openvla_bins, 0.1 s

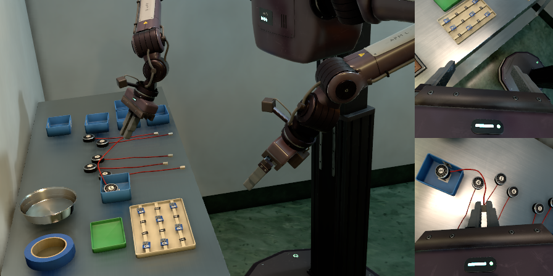R -236 -14 1674, -44 86 24, -59 -49 64, 9. L 124 74 1272, -45 60 66, 56 -39 73, 110. Base. Camera 792, -7 -91 -42

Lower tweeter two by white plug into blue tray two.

141 131 114 117 145 134 0 128 128 128 128 128 128 255 128 128 128
